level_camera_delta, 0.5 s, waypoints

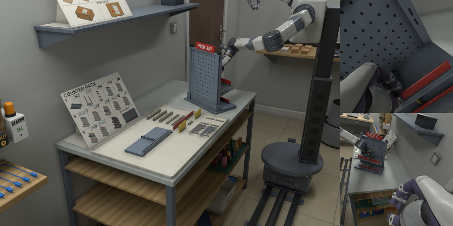R 650 274 2602, 11 91 -40, -89 -9 -44, 13, tips 15 33 124, 24 61 125, 7 61 125, -10 40 66, -22 39 59. L 291 621 1980, -4 100 -5, 85 6 52, 0, tips 15 -41 123, 23 -54 125, 6 -53 125, -10 -43 56, -21 -39 53. Base. Camera 791, -1 40 92, 100 2 0

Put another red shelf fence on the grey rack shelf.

R500500500500500500501t500499500i500500500m500500500r500500500l501499499 L500508499501500501501t502483493i499507497m499508496r500500500l501500500 B500500500
